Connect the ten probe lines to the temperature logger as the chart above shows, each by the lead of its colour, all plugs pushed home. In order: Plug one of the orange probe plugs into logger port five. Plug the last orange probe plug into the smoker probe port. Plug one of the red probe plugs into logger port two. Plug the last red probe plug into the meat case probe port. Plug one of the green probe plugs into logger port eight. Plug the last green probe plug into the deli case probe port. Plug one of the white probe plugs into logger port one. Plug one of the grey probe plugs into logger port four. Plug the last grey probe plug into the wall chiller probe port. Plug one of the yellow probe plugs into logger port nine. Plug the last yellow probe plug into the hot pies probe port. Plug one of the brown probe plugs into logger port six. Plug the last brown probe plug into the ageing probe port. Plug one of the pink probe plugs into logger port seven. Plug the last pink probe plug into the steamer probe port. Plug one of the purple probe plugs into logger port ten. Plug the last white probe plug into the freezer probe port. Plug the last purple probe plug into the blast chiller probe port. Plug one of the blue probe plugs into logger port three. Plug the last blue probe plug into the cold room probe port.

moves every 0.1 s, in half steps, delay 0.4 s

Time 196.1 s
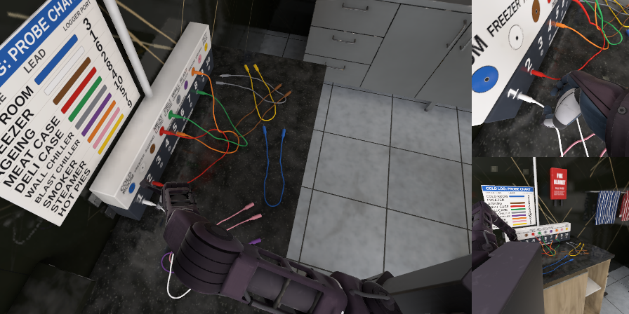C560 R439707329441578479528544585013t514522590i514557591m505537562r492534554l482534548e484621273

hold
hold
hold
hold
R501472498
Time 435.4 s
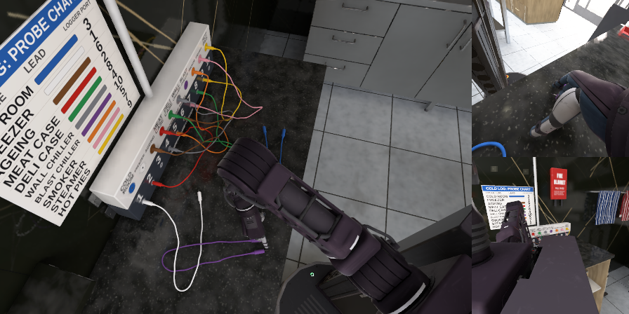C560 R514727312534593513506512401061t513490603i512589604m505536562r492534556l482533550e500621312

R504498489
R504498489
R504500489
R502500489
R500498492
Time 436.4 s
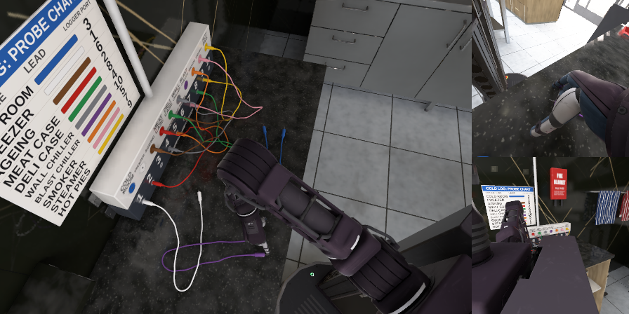C560 R515727309534593513506512401061t513490603i512589604m505536562r492534556l482533550e500620311

hold
hold
hold
hold
R500500498t500505501i500495501
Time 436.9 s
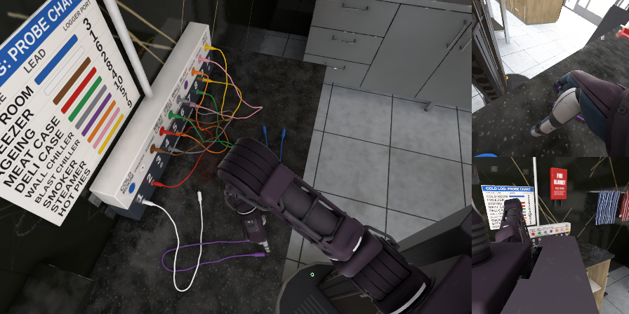C560 R515724309534593513506512401061t513490603i512589604m505536562r492534556l482533550e501617309

R495502497498500499500t500511499i500489497
R493502496t500515493i500488494
R493502496497500497500t500515487i501487487
R495500497t500511489i501489490
R495500497498500499500t500510494i501490494
R493502496498500499500t501511498i501490498
R493502496495500497500t500506499i500495499
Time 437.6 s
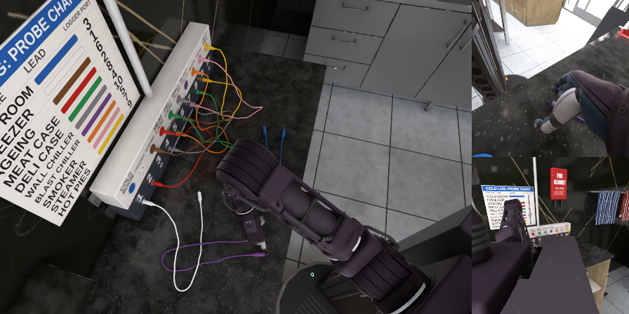C560 R513724309535593512506511401040t513503600i512575600m505536562r492534556l482533550e500618309

R493502496i500495500
R493502496498500499500i500496500
R493502496498500499500
R495500495497500497500t501503500
R495500497497500497500t500501500i500498500
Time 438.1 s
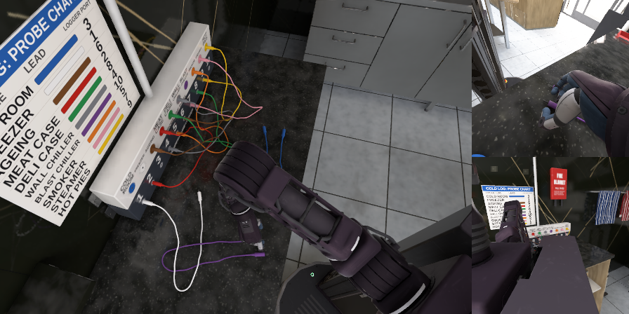C560 R512724308537592509506507400018t514518591i514561591m505536562r492534556l482533550e499620309

R493502497t501506499i501494498m500500499r500500498l500500499
R493502496498500499500t500501499i500498499m500500501r500500499l500499500
R493502496498500499500t501501500i500502500m500500501r500500501l500500501
R493500496498500499500r500500501l500500501
R493500496495500497500t500500501
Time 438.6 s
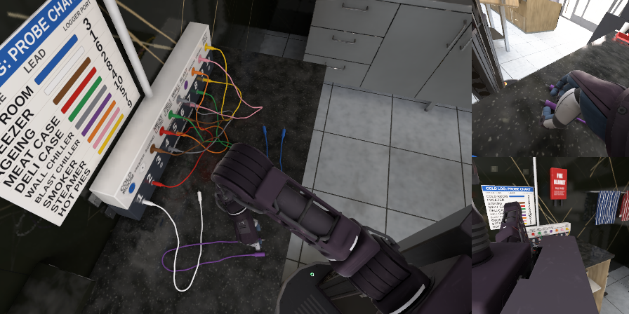C560 R510725307539592507507505400014t514520590i514556591m505536562r492534556l482533550e499622309

R495502495
R495502497498500499500
R493502497498502499500
R493500497497502497500
R497500497
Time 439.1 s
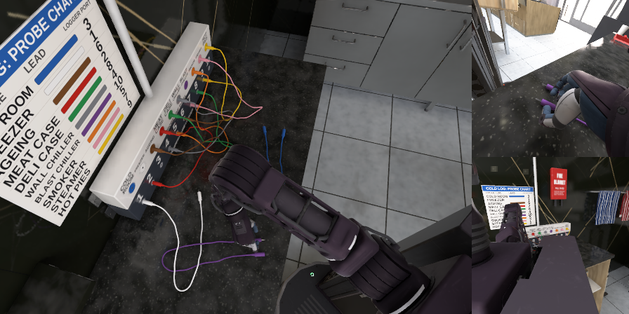C560 R508725306541591505507502400013t514521591i515557591m505536563r492534556l482533550e498623310

hold
R501500498
hold
hold
R501514496
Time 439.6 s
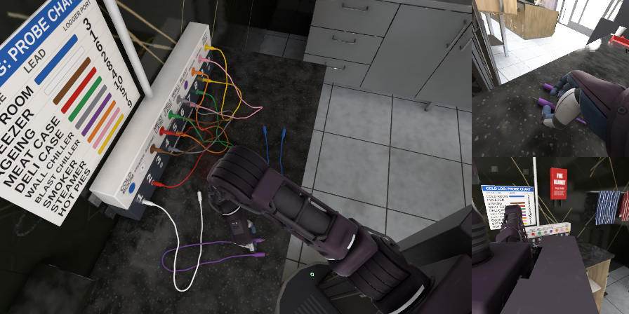C560 R506726306543590503506500400013t514521591i515557591m505536563r492534556l482533550e497625310

R500528492
R501532494
R501524496
R501512498
R501504498
hold
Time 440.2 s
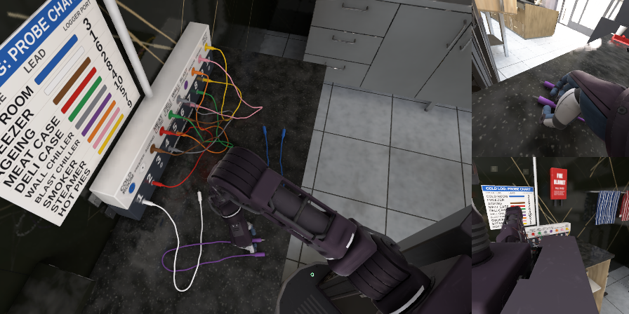C560 R506730305543590503506500400013t514521591i515557591m505536563r492534556l482533550e497628311

hold
hold
Rt500501501i500500501
Rt500505501i500496501
Rt500505500
